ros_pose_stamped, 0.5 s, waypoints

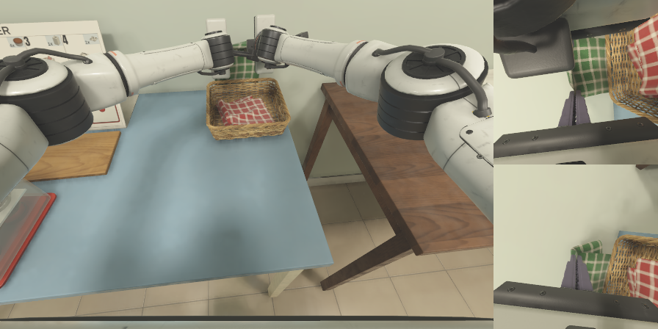R 854 -33 1006, 93 9 -37, -37 -3 -93, 3. L 829 83 1006, 92 9 -37, -37 -4 -93, 3. Base. Head 0 52. Camera 146 0 1297, 61 0 -79, 0 -100 0
right_pose: {position: {x: 0.8538, y: -0.0329, z: 1.0062}, orientation: {x: -0.613, y: 0.556, z: -0.376, w: 0.417}}
right_gripper: {position: 0.0027}
left_pose: {position: {x: 0.8289, y: 0.0832, z: 1.0058}, orientation: {x: -0.614, y: 0.555, z: -0.376, w: 0.417}}
left_gripper: {position: 0.0029}
base: {forward: 0.0000, left: 0.0000, turn_left: 0.000}
head: {pan: -0.001, tilt: 0.908}

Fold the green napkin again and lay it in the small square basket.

right_pose: {position: {x: 0.7959, y: -0.0389, z: 0.9783}, orientation: {x: -0.657, y: 0.595, z: -0.313, w: 0.342}}
right_gripper: {position: 0.0000}
left_pose: {position: {x: 0.7770, y: 0.0782, z: 0.9777}, orientation: {x: -0.656, y: 0.594, z: -0.311, w: 0.345}}
left_gripper: {position: 0.0000}
base: {forward: 0.0001, left: 0.0000, turn_left: 0.000}
head: {pan: -0.003, tilt: 0.908}
